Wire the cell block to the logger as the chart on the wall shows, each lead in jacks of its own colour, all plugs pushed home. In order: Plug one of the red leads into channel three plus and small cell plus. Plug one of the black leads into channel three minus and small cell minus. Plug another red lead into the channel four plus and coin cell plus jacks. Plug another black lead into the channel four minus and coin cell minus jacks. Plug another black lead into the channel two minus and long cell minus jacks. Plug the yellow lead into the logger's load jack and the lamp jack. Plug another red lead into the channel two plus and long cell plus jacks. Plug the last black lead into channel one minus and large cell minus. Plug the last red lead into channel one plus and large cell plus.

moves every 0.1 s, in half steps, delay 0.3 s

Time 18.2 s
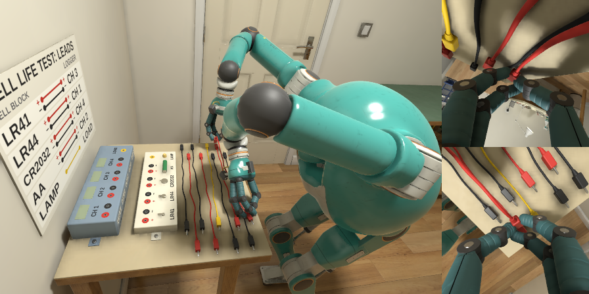C534 R506617441492598483412501548000t500493644i512513647m488499643e532545521 L529628364524566428577532555000t500506643i512486646m488503644e521545346

hold
hold
L498496501
L498484501
R491496493496502500500 L496472500504496502500t500477485i500524488m500516490
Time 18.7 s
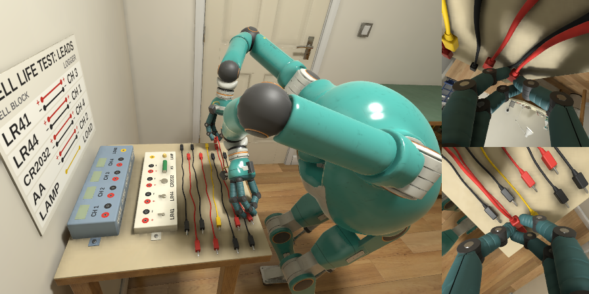C534 R506617441492598483412501548000t500492645i512512647m488499643e532545521 L529629364524566428577533555000t500506643i512486646m488503643e521545346

R478488483491506501500 L489464497509492511500t500482489i500520491m500512493
R465480472488512503500 L479462492517488520500t500487493i500515494m500507496
R451474461484516505500 L471468487524482528500t500490495i500513495m500505497
R444472457482518506500e484488481 L467472484528478532500e533454427
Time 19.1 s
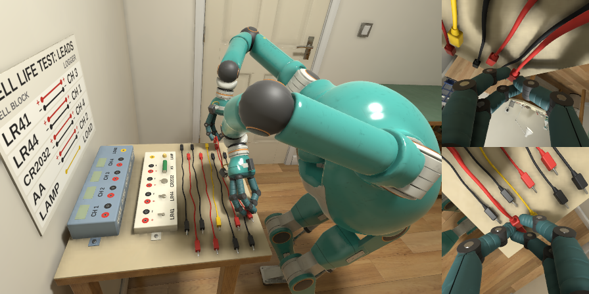C534 R505616441491598481412501548000t500492645i512512647m488499643e532545521 L529625364524567430576532557000t500506643i512486646m488503643e522542344

R446472456481518507500 L466472486528478532500m500506497
R446470456481518507500 L466472486528478532500
R444470457481520507500 L466474486529478534500
R443470455481518507500 L466474483529476534500
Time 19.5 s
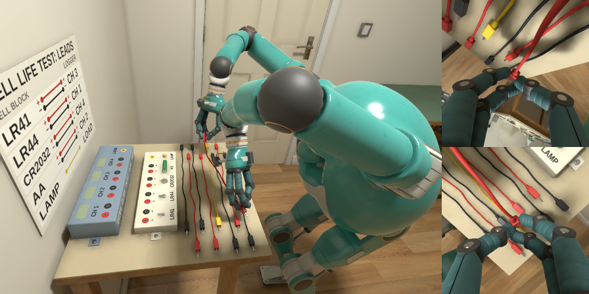C534 R496612434487595473417505556000t500492645i512512647m488499643e529543518 L524619362519579442563535569000t500507643i512486647m488502644e527533331

R443474455482518506500 L467474484529478534500e543500421
R442480453482516506500 L466476486529478534500e542512422
R442490453484514505500e472496465 L465480484528478532500
R439496453486514504500e469496460 L463484485529478534500
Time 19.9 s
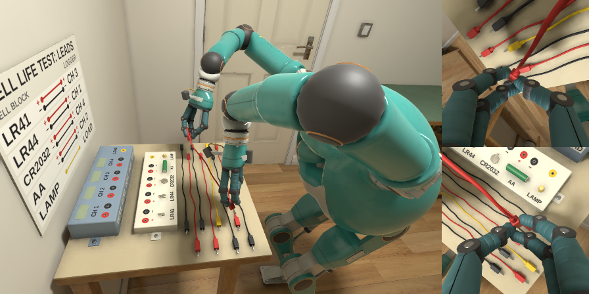C534 R482604422477589461427511567000t500492645i512512647m488499643e525542513 L515613359503594466538530587000t500507643i512486647m488501644e537528314

R439498453486512504500t500511495i500480491m500497498 L461492486529478534500
R438500451487512505500t500514493i500478489m500494497 L459496482529476534500
R438500451487512505500t500517491i500476487m500492495 L458498483528478532500
R440500450487512505500t500520489i500473486m500490494 L458498483529478534500
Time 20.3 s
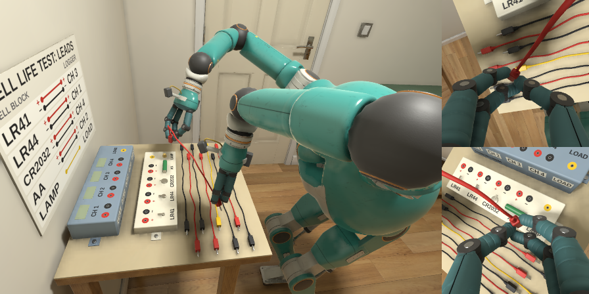C534 R469601412470583454434517574000t500492645i512512647m488499643e518541505 L507608356482597487517516597000t500507643i512486647m488501644e546530298

R441500451489512504500t500523486i500471484m500489493e474504453 L459498485529478534500
R450506451490510503500t500526484i500469482m500487492 L460498487528478532500
R463516450495506503500t500522487i500471484m500490494 L460500487526478531500
R478520459497504502500t500525485i500469482m500488493 L469500491520484525500
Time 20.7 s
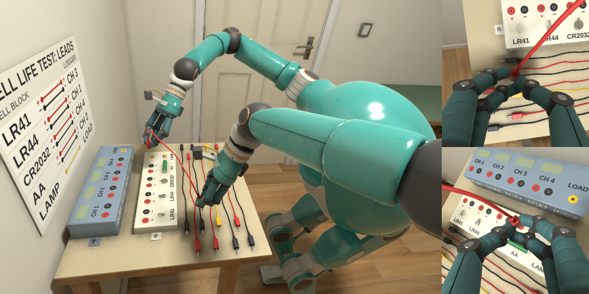C534 R455601400463578449441523577000t500492644i512512647m488498642e511544496 L497608353458591503497495600000t500507643i512486647m488501644e555535287

R489514474t500520489i500472485m500492495 L484498496512492516500
R495508487t500515493i500476488m500496498 L493498497506496506500
Rt500509496i500480491m500500501
Rt500508496i500481491
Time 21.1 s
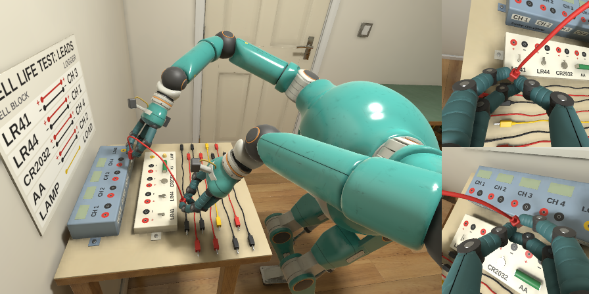C534 R446603390459575447444526579000t500493644i512512647m488497641e506546485 L488607351438578511486475596000t500507643i512486647m488501644e559541281

Rt500509496m500500499
Rt500510496i500482492m500499499
R494500494
R485502483501500497500
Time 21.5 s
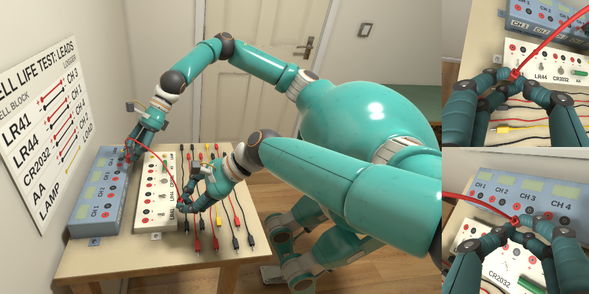C534 R446605388459574447445526579000t500492645i512512647m488498643e505547483 L487607350436576512485472595000t500507643i512486647m488501644e560542280

R475506473499500494500
R468508466499500494500
R472510468500500496500
R482512478
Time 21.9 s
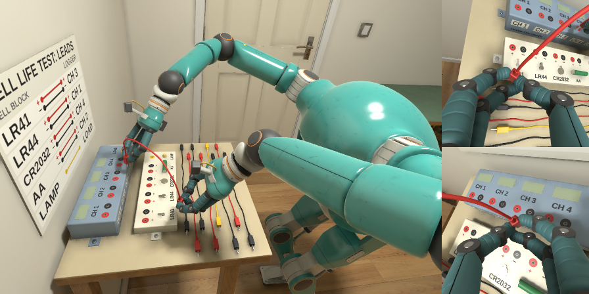C534 R444605386459575447445526579000t500491645i512512647m488499642e504547481 L487607350436576512485472595000t500507643i512486647m488501644e560542280

R492514491499500498500
R497516495
R499516498
R500518500
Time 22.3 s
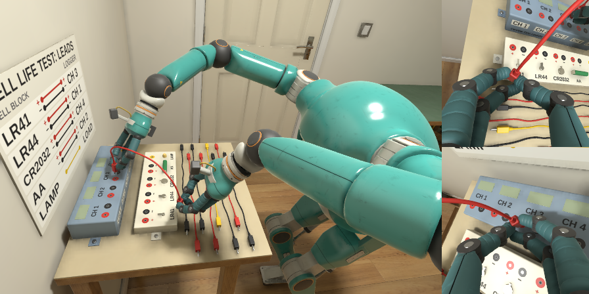C534 R438607380462576447446528579000t500491645i512512647m488499642e501552473 L487607350436576512485472595000t500507643i512486647m488501644e560542280

R500514500
R500512500t500512494i500481491m500498498
Rt500516492i500479490m500495497
Rt500519490i500477488m500493496
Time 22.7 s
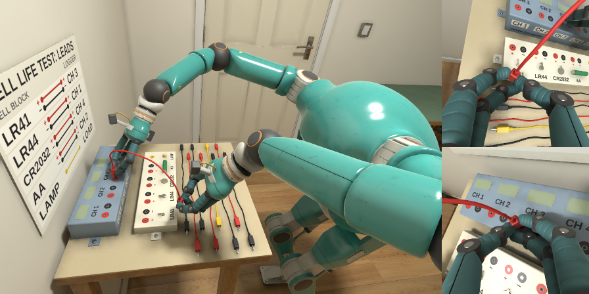C534 R438610379463576446446529579000t500491645i512512647m488499642e501554472 L487607350436576512485472595000t500507643i512486647m488501644e560542280

Rt500521488i500474486m500491495
Rt500524486i500472485m500490494
Rt500526484i500470483m500488493
R501512502 Li500512496
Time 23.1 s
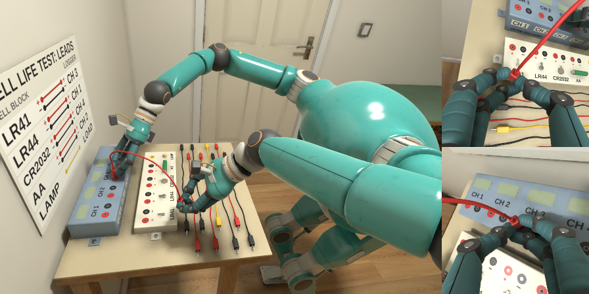C534 R438611379462575446446529579000t500492645i512512647m488498642e500554472 L487607350436576512485472595000t500507643i512486647m488501644e560542280

R501516502
R500524500
R500528500
R501532502
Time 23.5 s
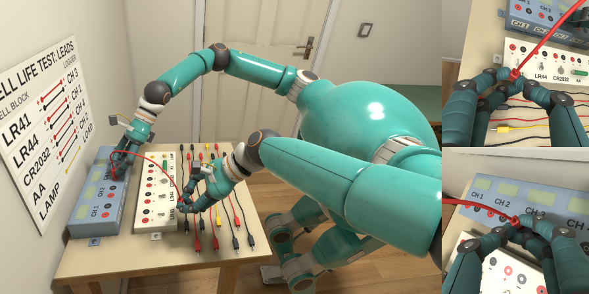C534 R438611379462575446446529579000t500493644i512512646m488496641e500554472 L487607350436576512485472595000t500507643i512486647m488501644e560542280

R501532502
R500528500
hold
hold
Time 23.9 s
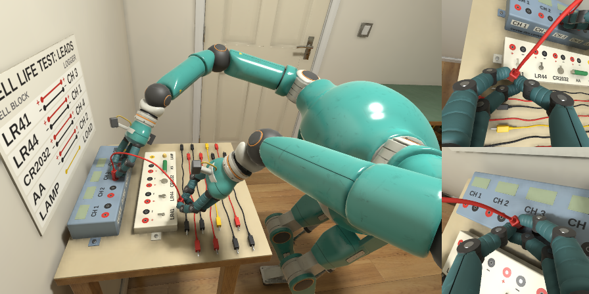C534 R438613379462575446446529579000t500493644i512512646m488496641e500555472 L487607350436576512485472595000t500507643i512486647m488501644e560542280

R501518502t500523487i500472485m500490494
R501510502t500511495i500487495m500496498
R500504500t500499500i500500501m500501500
R500500500t500498500i500501500m500502500e502490496
R502500499t500498500i500502500m500503500e500490493
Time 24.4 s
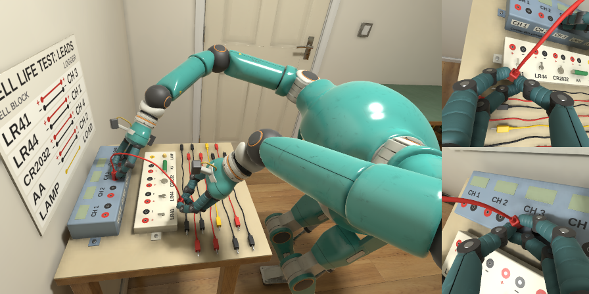C534 R438613379461574445445529579000t500493644i512512646m488496641e500555472 L487607350436576512485472595000t500507643i512486647m488501644e560542280

R502498499t500497499i500503499m500504500e502494499 L497500499499500503500
R503488505t500496500i500504499m500511502e501496506 L479502496494500506500
R507474512t500495501i500504499m500513504 L459506494488500507500
R512458521t500496501i500502500m500512504 L452518498e465498523
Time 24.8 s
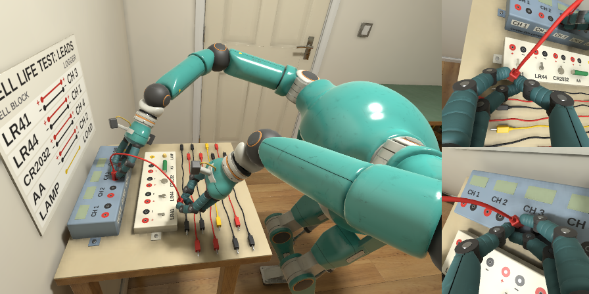C534 R438613380462576446446529579000t500490645i512514647m488497641e500554472 L487607350436576512485472595000t500507643i512486647m488501644e560542280

R520446530t500496501m500510503 L455526503495500503500
R533444548i500499500m500507502 L472520503
R547454567502496499500 L488510503i500513495
R563470574508490498500t500499500
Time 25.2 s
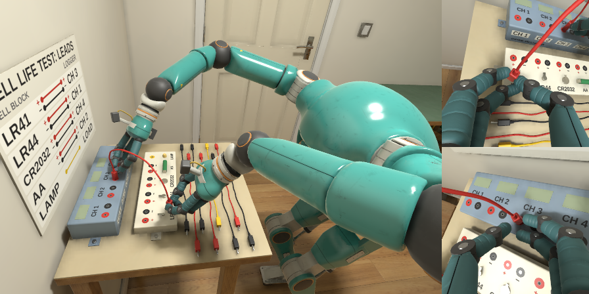C534 R440608382463576446446529579012t500485645i512518646m488510644e502551475 L480609350433574508486477596000t500507643i512486647m488501644e555542283

R576486573514482496500i500499500 L498500501
R583496569518478494500t500499500
R587500567519474493500e540486560
R588500566520472495500
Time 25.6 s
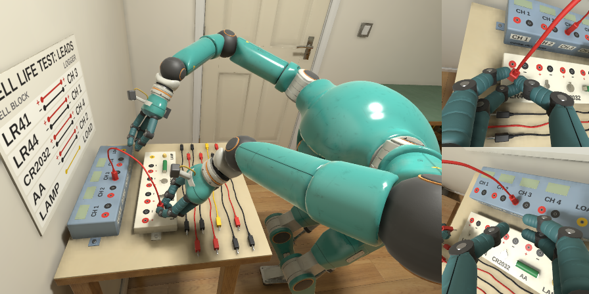C534 R450598395464577447443527578017t500483645i512518646m488516646e508545490 L476612350433573507486478596000t500507643i512486647m488501644e551543285

R589500568522472494500
R587504567524468493500
R586508565525464492500
R585510564528462493500e532492530
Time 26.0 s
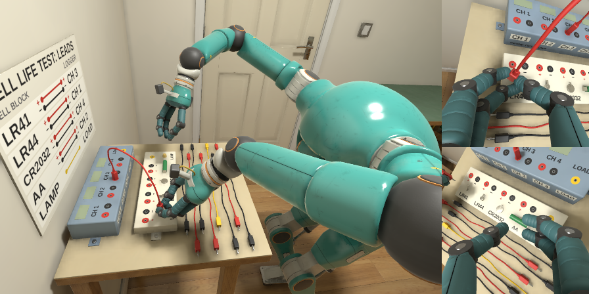C534 R466597409474584452432520571018t500482645i512517646m488516646e517542504 L475612350433573507486478596000t500507643i512486647m488501644e551543285

R586512563530462491500
R586514563530462491500
R581514558528462493500
R562510545522470494500
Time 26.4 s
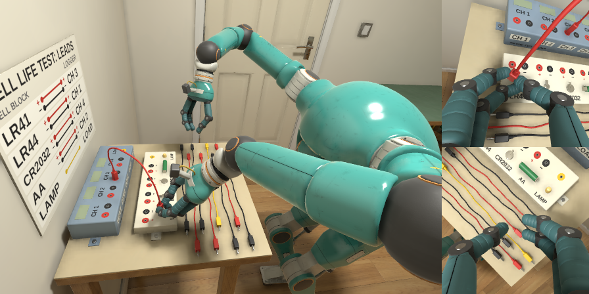C534 R488599426490593465415510552018t500482645i512517646m488516646e525542514 L475612350432573507486478596000t500507643i512486647m488501644e551543285

R538506529516480495500
R517502513
R507502503
hold
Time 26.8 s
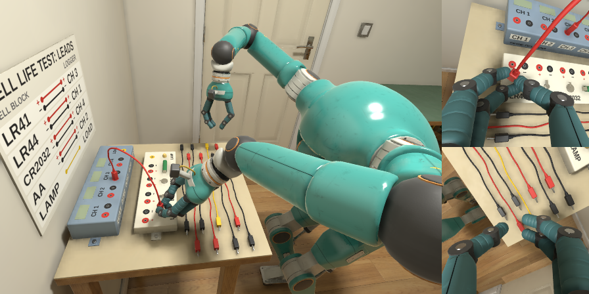C534 R505602438500598483405506530018t500482645i512517646m488516646e531542519 L475612350432573507486478596000t500507643i512486647m488501644e551543285

R500500500
L498500501
L487506501499500498500
L473512502
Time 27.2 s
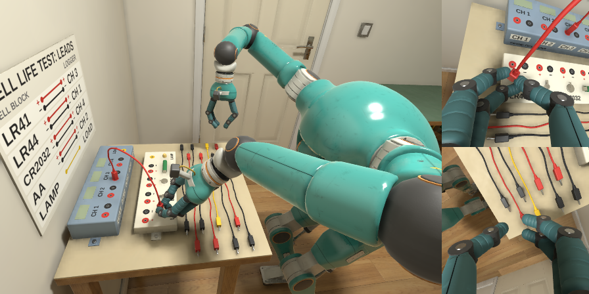C534 R508602440502599486404506527018t500482645i512517646m488516646e531542519 L475612350432573507486478596000t500507643i512486647m488501644e551543285

L461516505497500499500
L457516507496500500500
L470518504
L485518502
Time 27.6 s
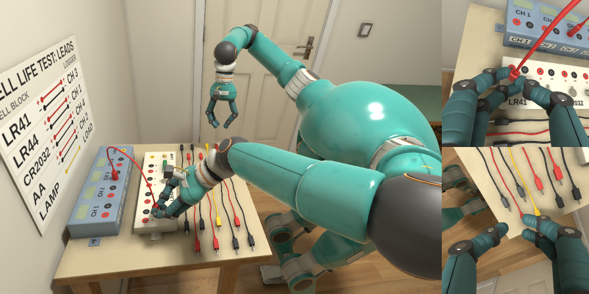C534 R508602440502599486404506527018t500482645i512517646m488516646e531542519 L472613350433574507486478597000t500507643i512486647m488501644e549544287

L496518500500500500500
L499518498
L500516500e494502506
L500514500
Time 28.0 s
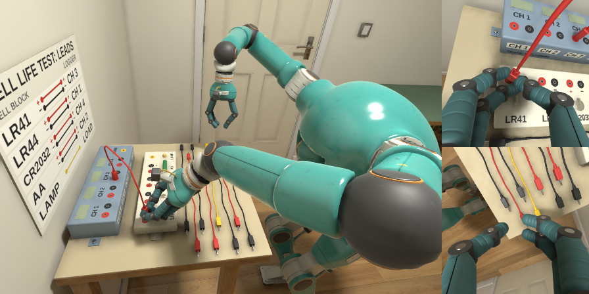C534 R508602440502599486404506527018t500482645i512517646m488516646e531542519 L466617351433574505486480597000t500507643i512486647m488501644e544546290

L500512500t500486493i500515494m500509496
Lt500483491i500518493m500511494
L500508500t500480488i500520491m500514492
Lt500477486i500522490m500515491
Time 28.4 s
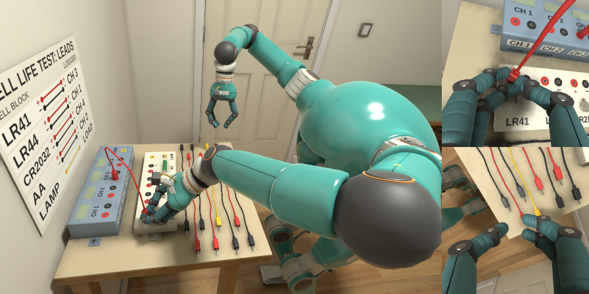C534 R508602440502599486404506527018t500482645i512517646m488516646e531542519 L466620351433574505486480597000t500507643i512486647m488501644e543547291

Lt500475484i500525488m500517489
Lt500474483i500526487m500518488
hold
L500508500i500527487m500517489
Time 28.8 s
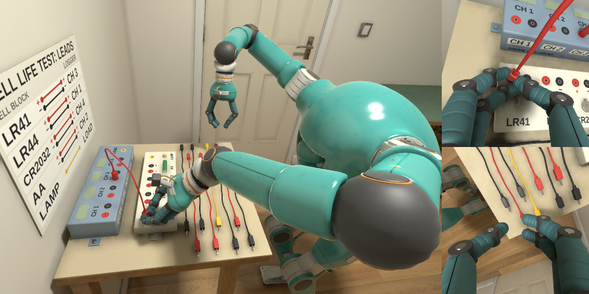C534 R508602440502599486404506527018t500482645i512517646m488516646e531542519 L466620351433574505486480597000t500506643i512486647m488503644e543547291

L500514500
L502520499
L502528499
L501532497
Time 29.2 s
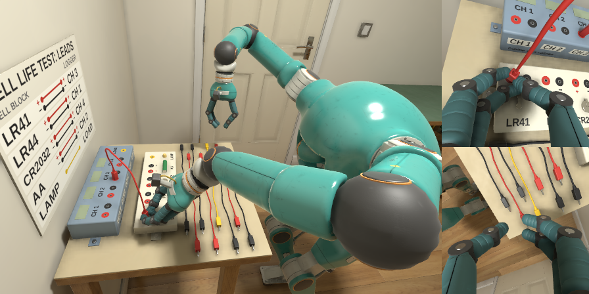C534 R508602440502599486404506527018t500482645i512517646m488516646e531542519 L465621351433574505486480597000t500505643i512486647m488504643e543548291

L501532497
L503528498
hold
hold
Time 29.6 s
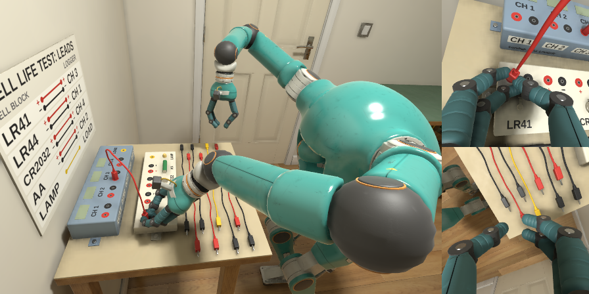C534 R508602440502599486404506527018t500482645i512517646m488516646e531542519 L465622351432573506487480597000t500505642i512486647m488504643e542549291

L502518499t500487493i500514495m500509495
L502510499t500499500i500501500m500501500
L502504499t500501500i500499500m500499500
L502500499t500502500i500498500m500498500
L502498499t500503499i500497499m500496499
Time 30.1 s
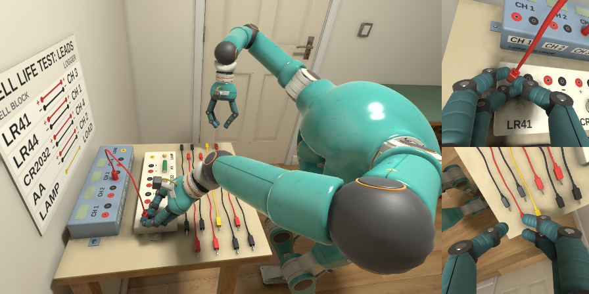C534 R508602440502599486404506527018t500482645i512517646m488516646e531542519 L465622351432573505486480597000t500505642i512486647m488503643e542549291

L502496499t500504500i500496499m500490501
L506488499t500506502m500486502
L513476499t500506502i500500501m500487503
L525460499t500505502i500503500e523470491
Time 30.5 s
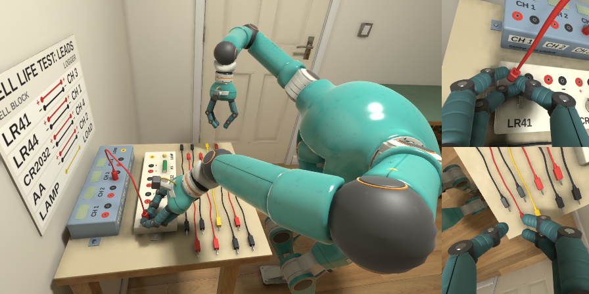C534 R508602440502599486404506527018t500482645i512517646m488516646e531542519 L466622351433574505486480597000t500508643i512483647m488501644e542549290

L536448497499500498500t500504501i500503500m500494501
L547448497492506491500t500503501
L556456497485512483500
L559470497477518477500
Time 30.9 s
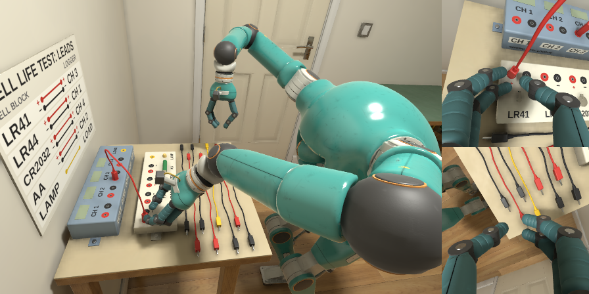C534 R508602440502599486404506527018t500482645i512517646m488516646e531542519 L469617351433574506486480597013t500515645i512481647m488487646e545545289

L560486499473522470500t500501500m500499500
L561492501471524466500
L561494501469524467500e495466526
L560494499469522467500e489474528
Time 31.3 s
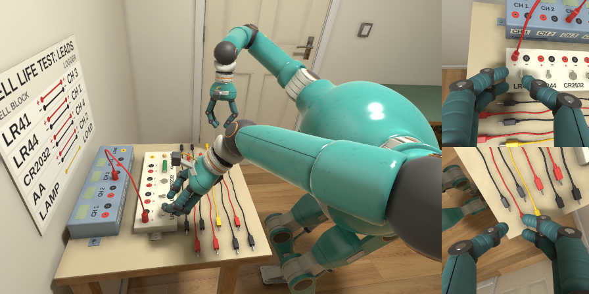C534 R508602440502599486404506527018t500482645i512517646m488516646e531542519 L481607350442581502493492599017t500517645i512483647m488484646e552538287

L558494500469522467500e481490523
L552498501469524467500e474494527
L547504500469524467500
L540508501469522467500
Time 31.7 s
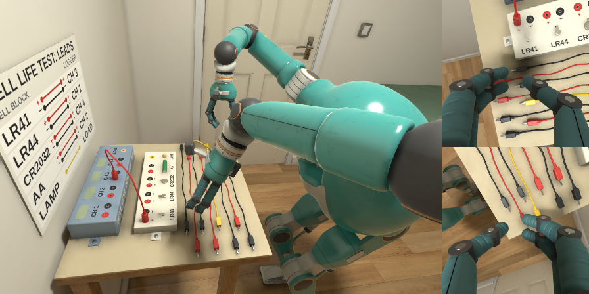C534 R508602440502599486404506527018t500482645i512517646m488516646e531542519 L495606350463592491511515598018t500518645i512483647m488483646e551531292

L539510502469522467500
L539512502469524467500
L539514502471524466500
L539512502471522466500
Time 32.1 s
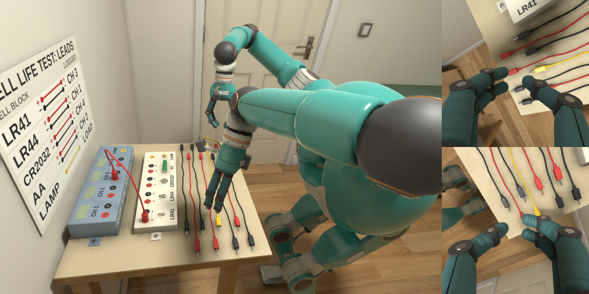C534 R508602440502599486404506527018t500482645i512517646m488516646e531542519 L506606349483595473534531589018t500518645i512483647m488483646e545529299

L539512502470522469500e466500560
L539514502470524469500e468502563
L539514502470524469500e471500569
L537514504470522469500e471506569
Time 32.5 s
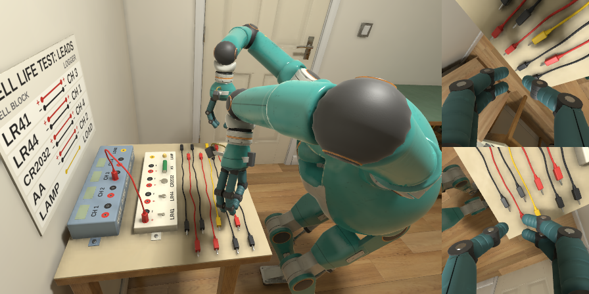C534 R508602440502599486404506527018t500482645i512517646m488516646e531542519 L514608349498590456555538574018t500518645i512483647m488483646e537529310

L535516505474520471500e471516561
L527530502480514479500
L514538501488508488500
L506526499
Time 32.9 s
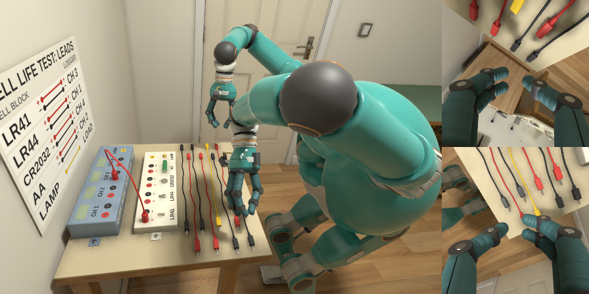C534 R508602440502599486404506527018t500482645i512517646m488516646e531542519 L524611349509574433578537551018t500518645i512483647m488483646e531530325

hold
L500500500
hold
L500504500
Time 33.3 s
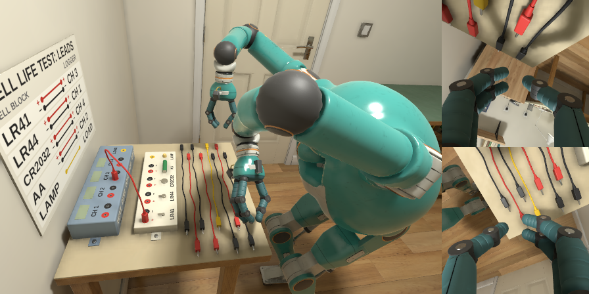C534 R508602440502599486404506527018t500482645i512517646m488516646e531542519 L528617349511565425585532541018t500518645i512483647m488483646e526535332

L500516493500502500500
L501532483500504500500
L504540479500506500500
L504542479500506500500
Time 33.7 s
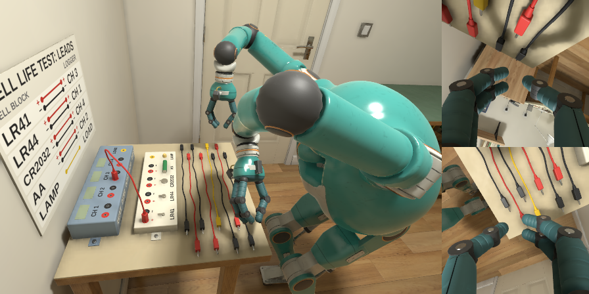C534 R508602440502599486404506527018t500482645i512517646m488516646e531542519 L528617349511566425585532541018t500518645i512483647m488483646e526535332

L502534487
L501524497e494512506
L500514500e497506507
L500508500e499502503
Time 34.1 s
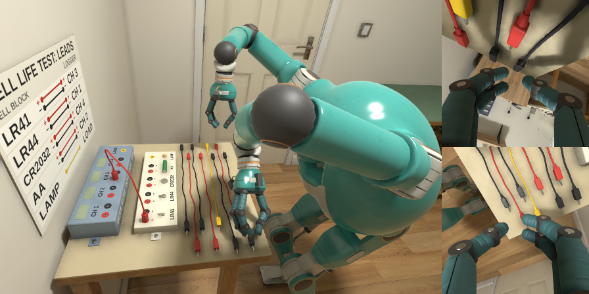C534 R508602440502599486404506527018t500482645i512517646m488516646e531542519 L529625345508566425587532538018t500518645i512483647m488483646e524540330

hold
hold
Lt500504502
hold
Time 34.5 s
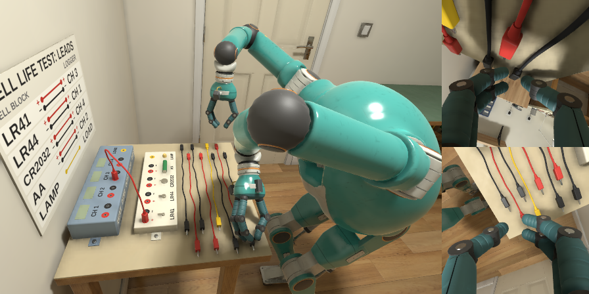C534 R508602440502599486404506527018t500482645i512517646m488516646e531542519 L529628345508565425587532537016t500516644i512483647m488483646e523542331

Lt500500502i500504500m500504500
Lt500498501i500505500
Lt500497501i500505500m500504500
Lt500496501i500505500m500505500
Lt500499501i500505500
Lt500503500i500500499m500505500
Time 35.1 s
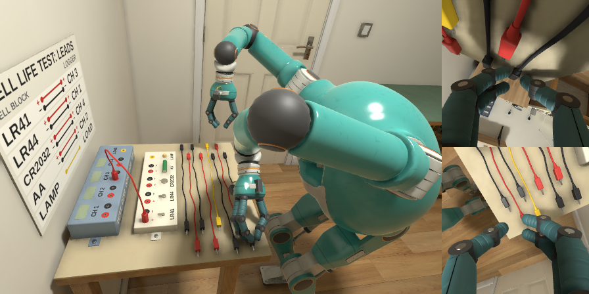C534 R508602440502599486404506527018t500482645i512517646m488516646e531542519 L529628345508565425587532537011t500514645i512486647m488486646e523542331

Lt500503500i500500499m500505500
Lm500505500
Lt500497499i500505498m500503498
Lt500485493i500514494m500511494
